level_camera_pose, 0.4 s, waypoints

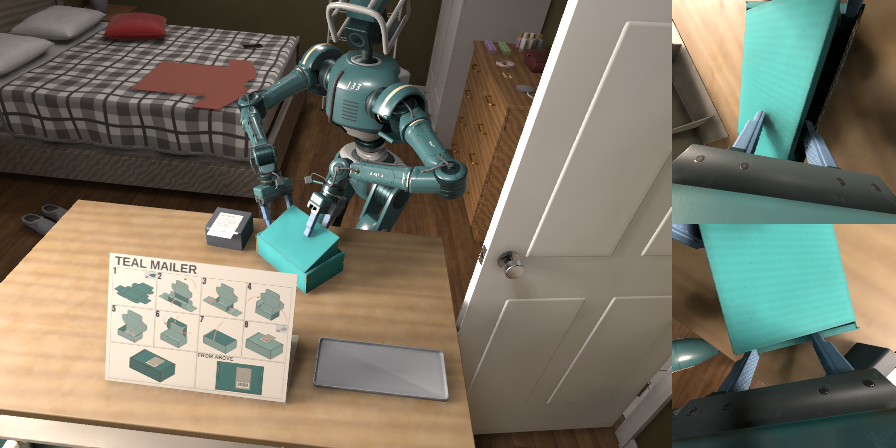R -115 887 1153, 25 93 -27, -75 1 -67, 75. L -5 862 1062, -33 89 -31, 65 46 61, 51. Base. Camera 973, 4 61 79, 100 -7 0
R471722538525593473425501433075 L499715516467589469565546561051 B500500500

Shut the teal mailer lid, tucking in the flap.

R472726539523594475426500433076 L499718515495600495572507569050
